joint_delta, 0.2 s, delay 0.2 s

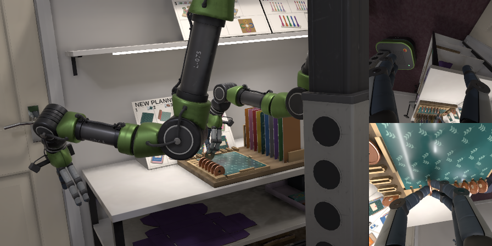R joints -3 8 90 3 -61 -159, 575 -153 861, -4 28 -96, -97 21 10, 0, tips 0 -8 143, 12 8 146, -12 7 146. L joints 38 9 94 34 -79 143, 493 441 893, -2 -21 -98, 100 -7 0, 126, tips 0 75 145, 12 -74 147, -12 -74 147. Torso joints 696. Base. Camera -581 830 1295, 78 -59 -21, -61 -79 -8

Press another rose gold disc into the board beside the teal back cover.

R461523467487500527500t500526484i500476487m500477487 Lt500501500 B500500500
